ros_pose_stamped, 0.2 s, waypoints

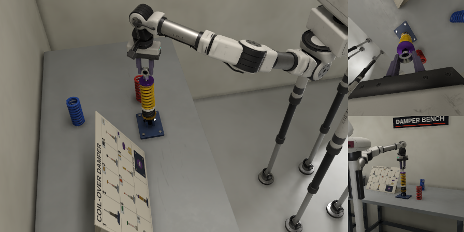R 848 -145 1083, 0 0 -100, 89 -46 0, 32. Base. Camera 1057 861 1937, -20 -65 -73, -95 30 0
pose: {position: {x: 0.8484, y: -0.1446, z: 1.0832}, orientation: {x: 0.855, y: 0.518, z: 0.000, w: 0.001}}
gripper: {position: 0.0316}
base: {forward: 0.0000, left: 0.0000, turn_left: 0.000}

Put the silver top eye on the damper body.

pose: {position: {x: 0.8484, y: -0.1445, z: 1.0805}, orientation: {x: 0.855, y: 0.518, z: 0.000, w: 0.001}}
gripper: {position: 0.0001}
